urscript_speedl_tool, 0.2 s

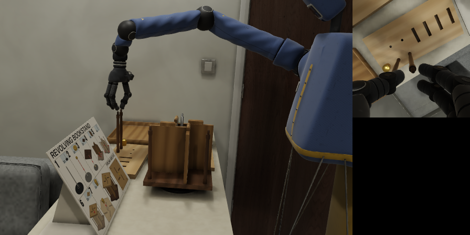R -261 323 1520, -2 100 -4, -63 -5 -78, 22, tips 0 -23 177, 15 21 178, -15 21 178. Base. Camera 581, 1 24 97, 100 -4 0

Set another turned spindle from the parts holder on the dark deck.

speedl(in_tool([0.001, -0.002, 0.017, 0.00, 0.00, 0.02]), a=5)
rq_move(219)
set_thumb([0.000, 0.000, 0.000])
set_index([0.000, 0.000, 0.000])
set_middle([0.000, 0.000, 0.000])
set_base([0.000, 0.000, 0.00])
